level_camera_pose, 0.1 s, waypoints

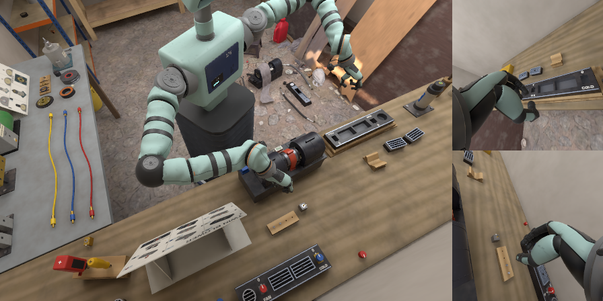R 132 762 328, 4 100 0, 89 -4 -46, 16, tips 13 25 105, 20 54 105, 6 54 105. L 485 752 785, 0 100 0, -86 0 51, 9, tips 14 -24 91, 15 -55 91, 5 -37 62. Base. Camera 992, -7 84 54, 100 8 0
R533691332504600500589496454016t500500500i500500500m500500500 L621688446500600500414500551009t500500500i500500500m500500500 B500500500

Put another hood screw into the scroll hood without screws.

R534707323503600499574497433017i500500501m500500501 Li500501500 B500500501
